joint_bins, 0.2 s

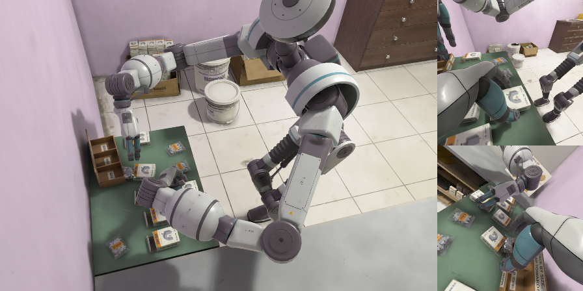R joints 85 36 -51 101 83 -78 -36, 713 -48 928, 8 -1 -100, 5 100 -1, 86, tips 21 5 154, 30 111 155, 6 111 154. L joints 83 49 -66 100 113 -83 -39, 556 146 839, -50 3 -87, 5 100 0, 62, tips 22 -16 153, 30 -98 155, 6 -99 155. Torso joints 418. Base. Camera 727 979 2036, -23 -63 -74, -95 31 3

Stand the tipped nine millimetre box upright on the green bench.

128 128 128 128 128 128 128 185 128 128 128 128 128 128 128 128 128 130 129 125 128 129 129 127 102 128 128 128 128 128 128 128 128 128 127 128 128 128
